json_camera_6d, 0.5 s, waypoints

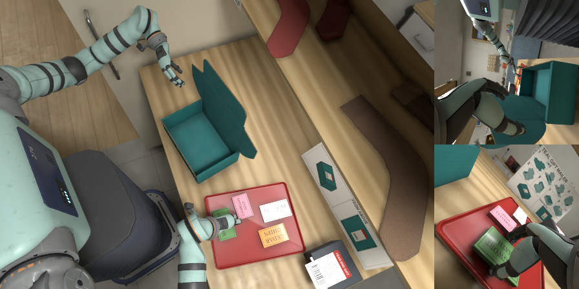R 24 263 862, -1 39 92, 97 -23 11, 53, tips 12 6 105, 18 72 106, 3 72 105. L -126 -228 874, 59 48 65, -11 -75 65, 60, tips 12 -3 105, 18 -76 105, 3 -76 105. Base. Camera 912, 2 -40 -92
{"right": {"position": [0.024, 0.263, 0.862], "rotation": [-0.259, -0.890, 0.376, 0.966, -0.234, 0.114], "gripper": 0.053, "thumb": [0.012, 0.006, 0.105], "index": [0.018, 0.072, 0.106], "middle": [0.003, 0.072, 0.105]}, "left": {"position": [-0.126, -0.228, 0.874], "rotation": [-0.803, 0.455, 0.385, -0.111, -0.749, 0.653], "gripper": 0.060, "thumb": [0.012, -0.003, 0.105], "index": [0.018, -0.076, 0.105], "middle": [0.003, -0.076, 0.105]}, "base": [0.000, 0.000, 0.000]}

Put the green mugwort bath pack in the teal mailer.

{"right": {"position": [0.025, 0.217, 0.786], "rotation": [-0.299, -0.881, 0.368, 0.954, -0.270, 0.128], "gripper": 0.038, "thumb": [0.013, 0.017, 0.104], "index": [0.018, 0.065, 0.106], "middle": [0.003, 0.068, 0.105]}, "left": {"position": [-0.126, -0.228, 0.874], "rotation": [-0.803, 0.455, 0.384, -0.111, -0.749, 0.653], "gripper": 0.061, "thumb": [0.012, -0.003, 0.105], "index": [0.018, -0.076, 0.105], "middle": [0.003, -0.076, 0.105]}, "base": [0.000, 0.000, 0.000]}
